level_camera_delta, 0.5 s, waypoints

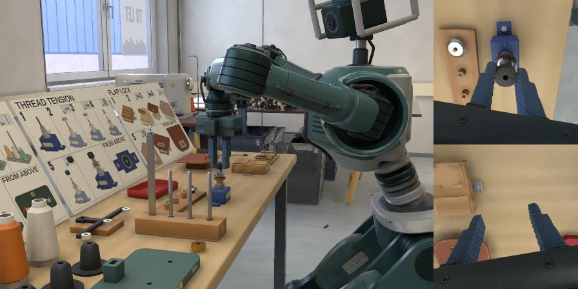R 73 203 1417, 0 100 0, -12 0 -99, 55. L 6 259 1198, 1 100 1, 84 0 -54, 24. Base. Camera 358, 0 17 98, 100 1 0

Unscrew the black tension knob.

R500500500 L500500499499455499510 B500500500
